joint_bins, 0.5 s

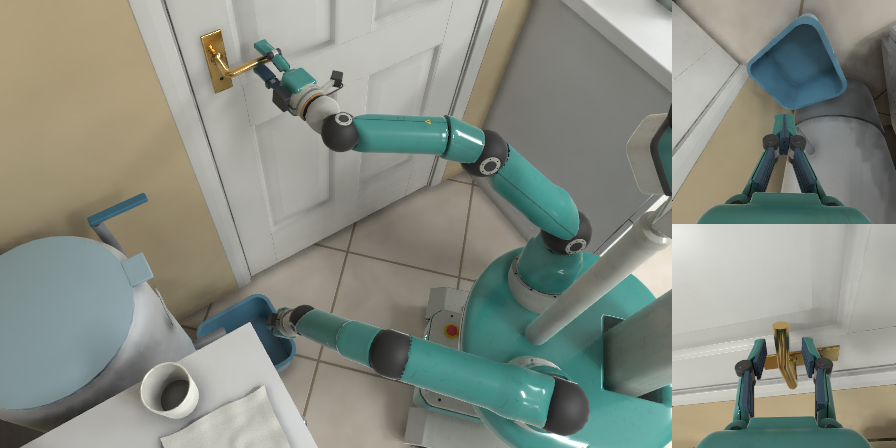R joints -20 45 44 -105 53 0, 768 -242 1020, 82 -57 2, 11 11 -99, 46. L joints -4 77 64 -46 17 47, 704 80 373, 45 -13 -88, -8 98 -18, 0. Torso joints 198. Camera 449 486 1769, 10 -47 -87, -97 -24 2

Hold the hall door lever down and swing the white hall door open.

129 132 119 132 125 122 15 128 128 128 128 128 128 0 128
